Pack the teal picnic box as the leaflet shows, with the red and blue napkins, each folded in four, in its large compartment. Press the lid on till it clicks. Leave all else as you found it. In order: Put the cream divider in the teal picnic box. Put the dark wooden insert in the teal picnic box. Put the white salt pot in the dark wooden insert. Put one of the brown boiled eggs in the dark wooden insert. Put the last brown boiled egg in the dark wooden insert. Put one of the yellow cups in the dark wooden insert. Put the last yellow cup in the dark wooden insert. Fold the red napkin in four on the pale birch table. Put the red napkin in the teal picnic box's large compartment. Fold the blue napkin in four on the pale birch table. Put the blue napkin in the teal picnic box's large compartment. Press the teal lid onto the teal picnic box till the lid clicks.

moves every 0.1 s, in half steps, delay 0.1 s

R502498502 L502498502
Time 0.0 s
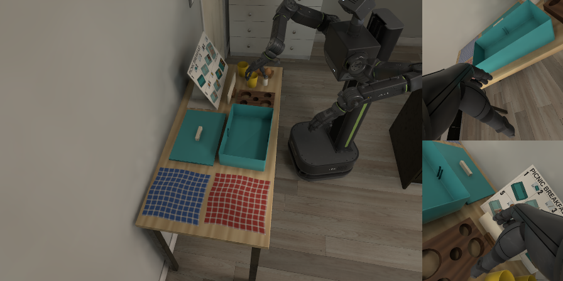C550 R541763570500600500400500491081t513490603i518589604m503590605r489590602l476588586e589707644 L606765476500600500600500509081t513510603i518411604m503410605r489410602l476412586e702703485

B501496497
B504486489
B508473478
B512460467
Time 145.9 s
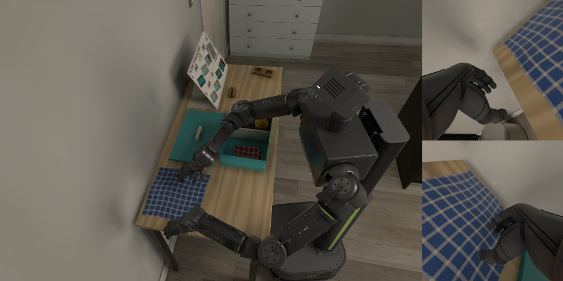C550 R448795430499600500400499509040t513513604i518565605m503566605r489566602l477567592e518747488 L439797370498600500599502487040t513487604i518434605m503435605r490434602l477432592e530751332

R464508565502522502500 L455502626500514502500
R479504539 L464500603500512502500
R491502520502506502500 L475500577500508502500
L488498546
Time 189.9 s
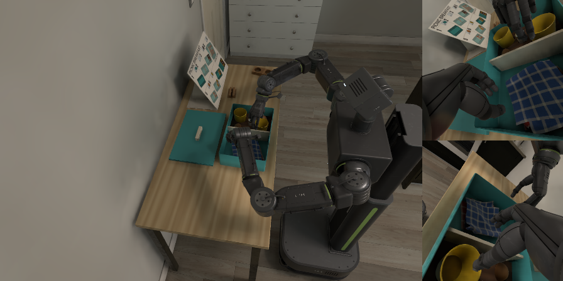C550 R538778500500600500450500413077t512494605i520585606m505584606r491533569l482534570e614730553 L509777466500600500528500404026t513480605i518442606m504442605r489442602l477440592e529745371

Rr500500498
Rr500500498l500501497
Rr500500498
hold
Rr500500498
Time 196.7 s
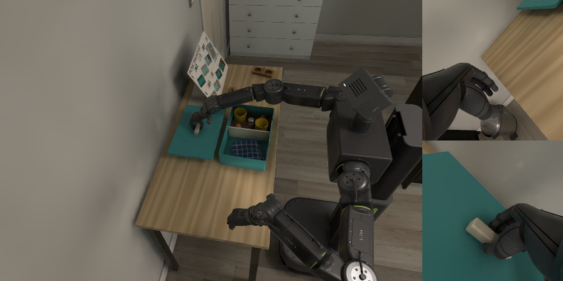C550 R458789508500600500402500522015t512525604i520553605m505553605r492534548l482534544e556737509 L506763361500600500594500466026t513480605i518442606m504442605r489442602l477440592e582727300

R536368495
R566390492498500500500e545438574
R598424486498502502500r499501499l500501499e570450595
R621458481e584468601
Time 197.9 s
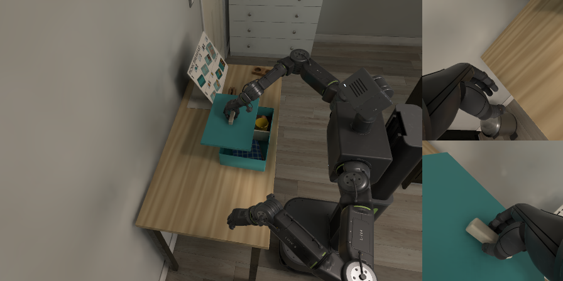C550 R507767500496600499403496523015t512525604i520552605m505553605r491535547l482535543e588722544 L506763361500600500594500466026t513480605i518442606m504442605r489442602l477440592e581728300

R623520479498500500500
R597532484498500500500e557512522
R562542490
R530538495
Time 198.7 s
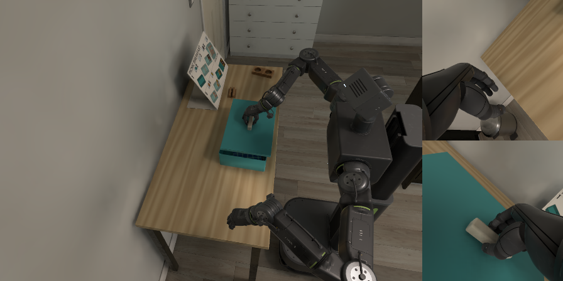C550 R527775496495600498403496523015t512525604i520552605m505553605r491535547l482535543e602725550 L506763361500600500594500466026t513480605i518442606m504442605r489442602l477440592e581728300

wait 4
R500496498
hold
hold
hold
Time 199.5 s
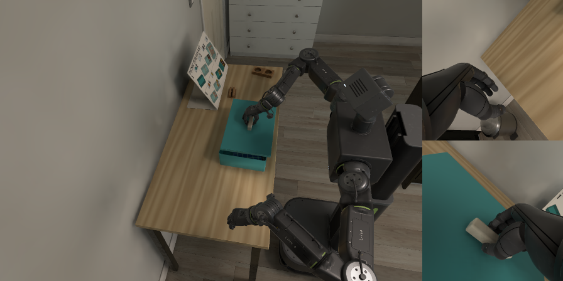C550 R527775496495600498403496523015t512525604i520552605m505553605r491535547l482535543e602725550 L506763361500600500594500466026t513480605i518442606m504442605r489442602l477440592e581728300

hold
R502510500504502502500
R500520500506504502500
R498526498506504502500
R498524498
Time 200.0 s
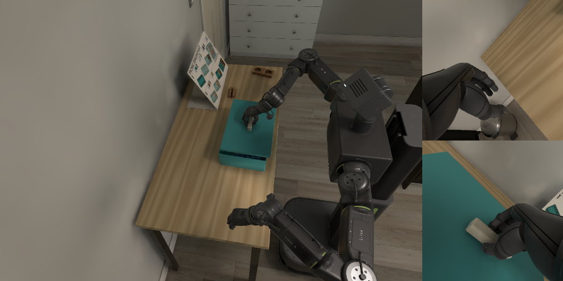C550 R527776496495600500403495524015t512525604i520552605m505553605r491535547l482535543e601726550 L506763361500600500594500466026t513480605i518442606m504442605r489442602l477440592e581728300

R496516494
R494506492
R490500492
R488498492
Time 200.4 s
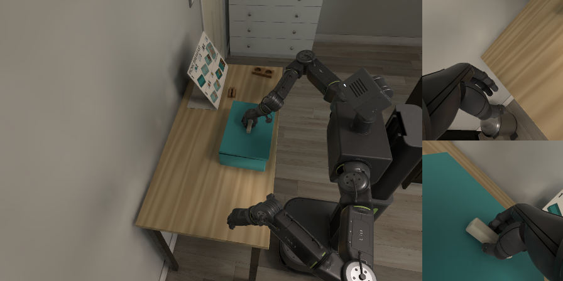C550 R526780496494600501403494525015t512525604i520552605m505553605r491535547l482535543e598727549 L506763361500600500594500466026t513480605i518442606m504442605r489442602l477440592e581728300

R490502492500500498500
R492506494502500496500
R498510498504500494500
R500510498504500492500
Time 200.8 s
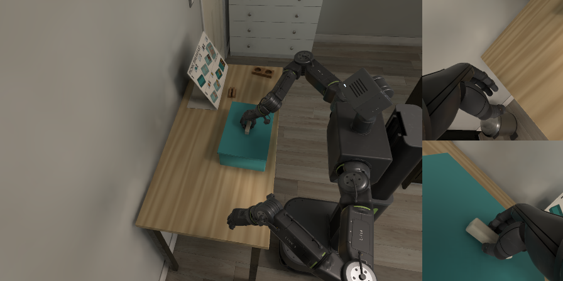C550 R524781495495600501403495525015t512525604i520552605m505553605r491535547l482535543e596727548 L506763361500600500594500466026t513480605i518442606m504442605r489442602l477440592e581728300

hold
R500502500
hold
hold
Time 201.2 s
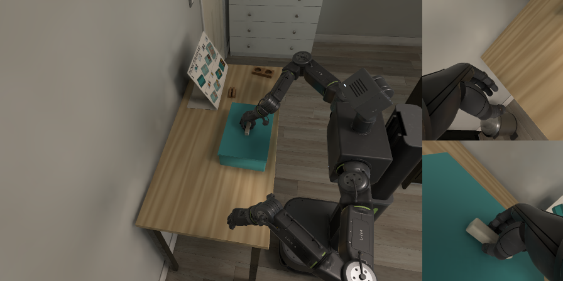C550 R524782495499600503403498525015t512525604i520552605m505553605r491535547l482535543e594727547 L506763361500600500594500466026t513480605i518442606m504442605r489442602l477440592e581728300

hold
Rt502517494i499492497m500493496r500501500
hold
R502504500
R502514500
R502522500
R502530500
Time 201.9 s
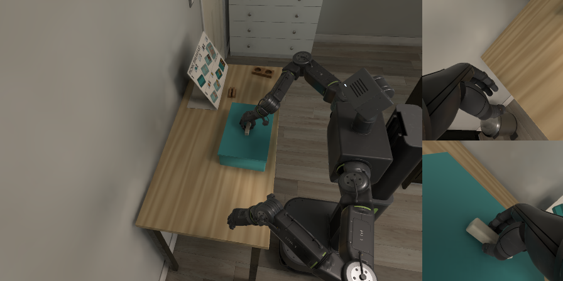C550 R524782494499600503403498525015t512525604i520552605m505553604r491536547l482535543e594728547 L506763361500600500594500466026t513480605i518442606m504442605r489442602l477440592e581728300

R502532500i499490497m500493498
hold
R500532500
hold
R500524500
R502514500
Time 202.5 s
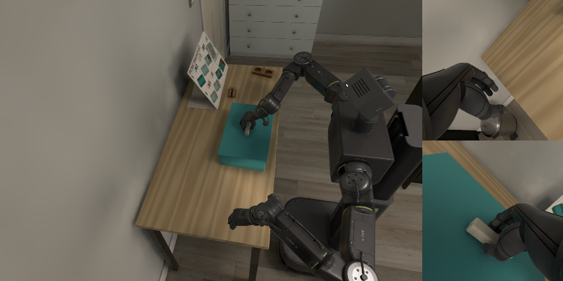C550 R524783494498600503403497525015t512525603i520552605m505553605r491536547l482535543e594728547 L507763361500600500594500466026t513480605i518442606m504442605r489442602l477440592e581728300

R502502500
R502494500
R502490500
hold
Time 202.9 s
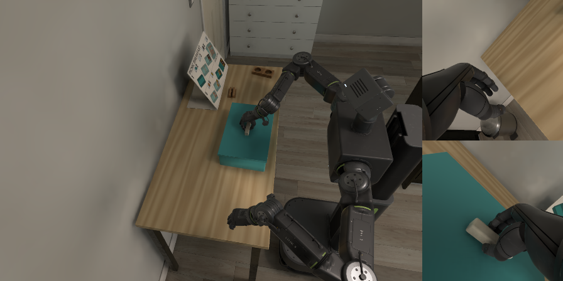C550 R524782495499600503403498525015t512524604i520551605m505552605r491536547l482535543e594728547 L506763361500600500594500466026t513480605i518442606m504442605r489442602l477440592e581728300

hold
hold
R502492498
hold
R502494498t501512497i499494498m499495498
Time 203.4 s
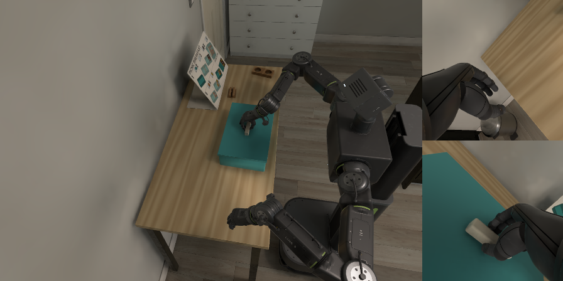C550 R524782495499600503403498525015t512524604i520552605m505552605r491536547l482535543e594728547 L506763361500600500594500466026t513480605i518442606m504442605r489442602l477440592e581728300

Rt500504499i500498499m500499499
R502496498t500499500i500501500m500501500
R502498500t500499500i500501500m500501500
R502502500t500499500i500502500m500502500e498496500
Rt500498500i500502500m500503500e498496500
R502504500t501494500i500508500m500507500r500500501l500500501
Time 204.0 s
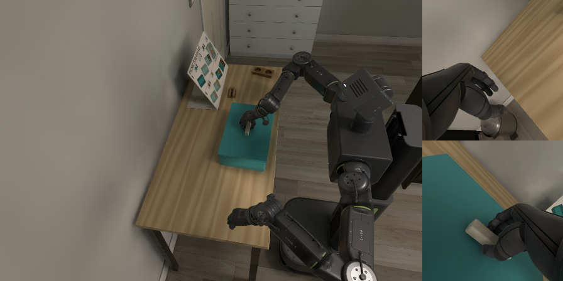C550 R524782494499600503403498525019t512522604i520554605m505554605r491536547l482535543e594728547 L506763361500600500594500466026t513480605i518442606m504442605r489442602l477440592e581728300

Rt501491500i500510500m500510500r500499503l500499503
R502496500t501494500l501497504
R502478500t500497500m500504500r500499505l500499503
R502456500e502470500
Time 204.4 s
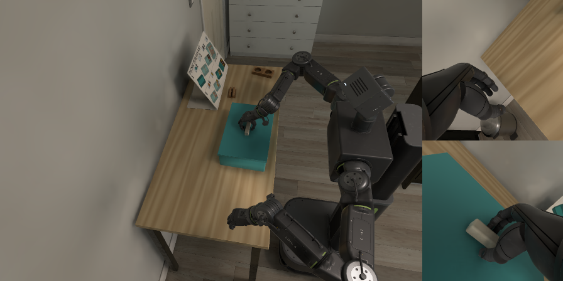C550 R524782494499600503403498525036t513515604i521563605m505564605r491535549l482534545e594727547 L506763361500600500594500466026t513480605i518442606m504442605r489442602l477440592e581727300

R504428500i499501500r500500503l500500501e504446498
R504408500l500500501e508424496
R502396500r500500502l500500501e510418494
R502398500l501500501e512418490
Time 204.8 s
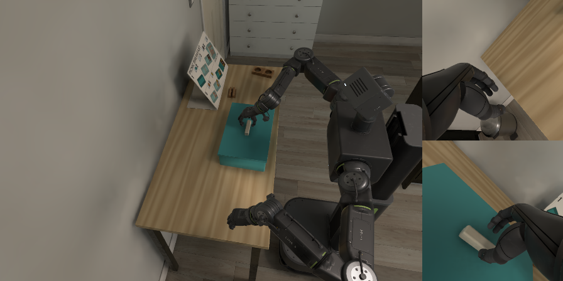C550 R524773494499600503403498525038t513514604i520565605m505564605r491534553l481533547e594720547 L506763361500600500594500466026t513480605i518442606m504442605r489442602l477440592e581727300

R502416502l501500501e512430490
R502436502l500500501e510444490
R502462502l500500501e506464492
hold
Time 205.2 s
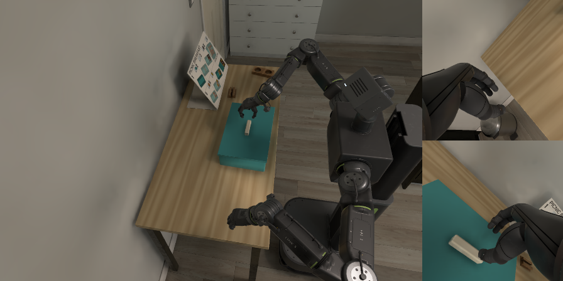C550 R524759494499600503403498525038t513514604i520565605m505564605r492534555l482533548e597709545 L506763361500600500594500466026t513480605i518442606m504442605r489442602l477440592e581727300

hold
Rl500500501
R502498500
hold
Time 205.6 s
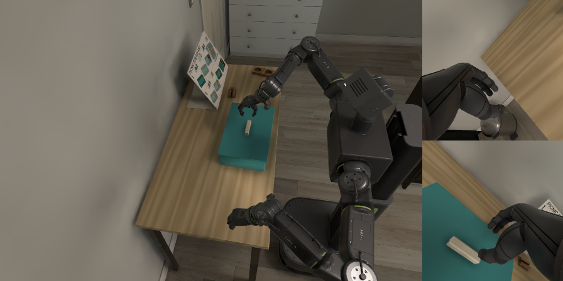C550 R524757494499600503403498525038t513514604i520565605m505564605r491534555l482533549e597706545 L506763361500600500594500466026t513480605i518442606m504442605r489442602l477440592e581727300

Rl501499500
hold
hold
hold
